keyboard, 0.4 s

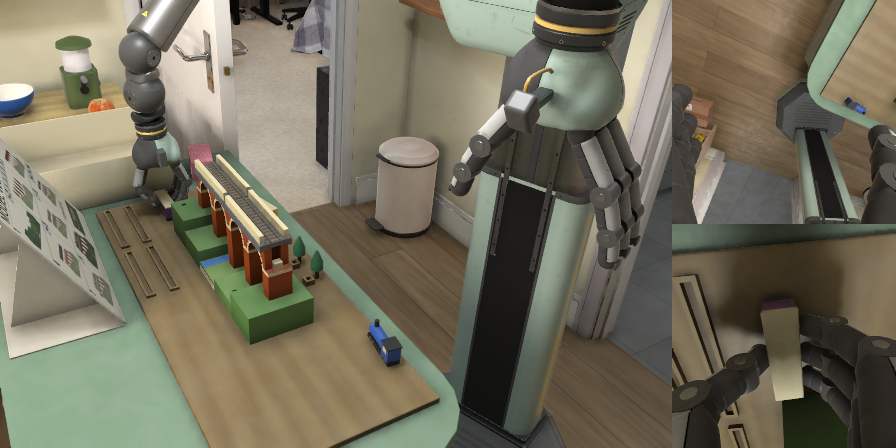R -341 682 1184, 4 100 2, 87 -5 49, 17, tips 0 -18 144, 23 17 147, 0 17 147, -23 18 146. L 181 285 492, 0 100 0, -76 0 65, 126, tips 0 76 145, 23 -74 147, 0 -74 147, -23 -74 147. Base. Camera 729, 1 53 85, 100 -2 0

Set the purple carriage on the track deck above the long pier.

R> d1 r27 s1 x15
